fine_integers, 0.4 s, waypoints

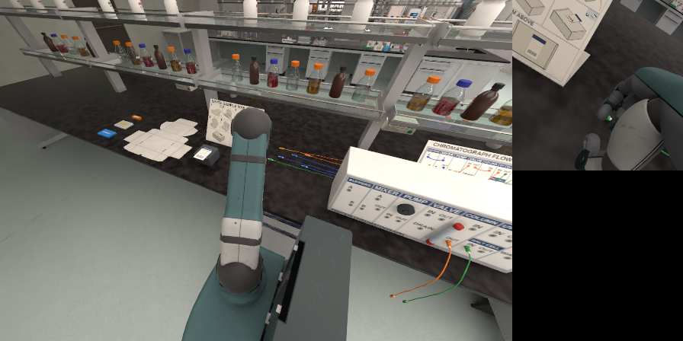R 274 -596 933, 25 -3 -97, -1 -100 3, 12, tips 17 28 106, 18 66 108, 6 44 74. Base. Head -66 46. Camera -27 99 1595, 29 -64 -72, -91 -41 0
27358,-59625,93328,30892,-100,3930,1151,1745,2810,10611,1777,6562,10766,648,4360,7405,0,0,0,-11492,7981

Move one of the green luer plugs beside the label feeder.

21374,-70387,86490,31364,184,2019,1095,1756,2821,10608,1779,6548,10765,649,4351,7344,3,0,-1,-11465,7980
